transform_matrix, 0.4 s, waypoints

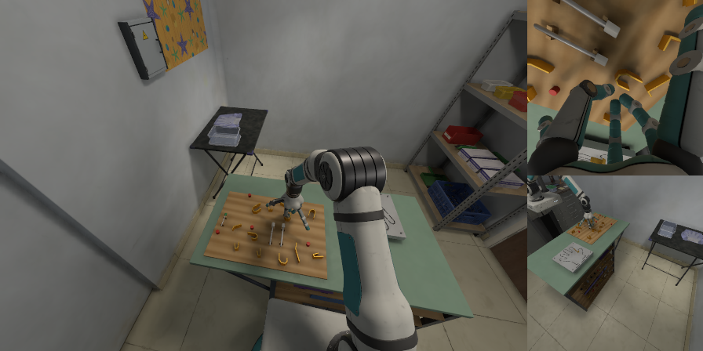R 595 183 913, 2 -1 -100, 91 -42 3, 14, tips 0 -15 146, 113 -37 129, 9 12 147, -8 12 146, -112 -37 130. Base. Head 11 44. Camera 23 204 1713, 70 14 -70, 20 -98 0
matrix: 0.416 0.909 0.021 0.595 0.909 -0.416 -0.015 0.183 -0.005 0.026 -1.000 0.913; gripper: 0.014; thumb: 0.000 -0.015 0.146; index: 0.113 -0.037 0.129; middle: 0.009 0.012 0.147; ring: -0.008 0.012 0.146; little: -0.112 -0.037 0.130
base: 0.000 0.000 0.000
head: 0.198 0.771

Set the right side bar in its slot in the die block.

matrix: -0.010 1.000 0.010 0.557 1.000 0.010 -0.002 0.300 -0.002 0.010 -1.000 0.912; gripper: 0.013; thumb: 0.000 -0.014 0.146; index: 0.112 -0.036 0.130; middle: 0.008 0.011 0.146; ring: -0.009 0.012 0.147
base: 0.000 0.000 0.001
